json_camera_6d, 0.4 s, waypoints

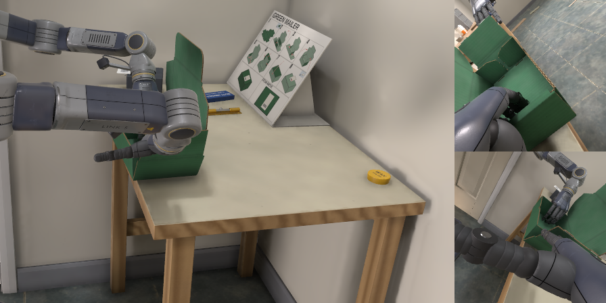R -147 60 1115, -13 86 50, -26 -51 82, 96, tips 122 1 31, 27 144 96, 1 150 105, -17 145 97, -40 123 85. L -225 -43 1486, -8 93 37, -30 -38 88, 62, tips 15 -8 125, 21 -84 126, 4 -86 125, -12 -86 122, -27 -85 110. Base. Camera 1389, 9 -91 -40
{"right": {"position": [-0.147, 0.060, 1.115], "rotation": [-0.959, 0.024, -0.284, -0.255, -0.514, 0.819], "gripper": 0.096, "thumb": [0.122, 0.001, 0.031], "index": [0.027, 0.144, 0.096], "middle": [0.001, 0.150, 0.105], "ring": [-0.017, 0.145, 0.097], "little": [-0.040, 0.123, 0.085]}, "left": {"position": [-0.225, -0.043, 1.486], "rotation": [-0.951, 0.046, -0.307, -0.301, -0.376, 0.876], "gripper": 0.062, "thumb": [0.015, -0.008, 0.125], "index": [0.021, -0.084, 0.126], "middle": [0.004, -0.086, 0.125], "ring": [-0.012, -0.086, 0.122], "little": [-0.027, -0.085, 0.110]}, "base": [0.000, 0.000, 0.000]}

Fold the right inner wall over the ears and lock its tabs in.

{"right": {"position": [-0.144, 0.049, 1.119], "rotation": [-0.950, 0.033, -0.310, -0.284, -0.499, 0.819], "gripper": 0.096, "thumb": [0.122, 0.000, 0.031], "index": [0.027, 0.147, 0.092], "middle": [0.012, 0.160, 0.093], "ring": [-0.017, 0.145, 0.097], "little": [-0.040, 0.123, 0.085]}, "left": {"position": [-0.229, -0.034, 1.491], "rotation": [-0.951, 0.030, -0.308, -0.293, -0.408, 0.865], "gripper": 0.063, "thumb": [0.015, -0.008, 0.124], "index": [0.021, -0.082, 0.125], "middle": [0.004, -0.091, 0.127], "ring": [-0.012, -0.085, 0.122], "little": [-0.028, -0.088, 0.109]}, "base": [0.000, 0.000, 0.000]}
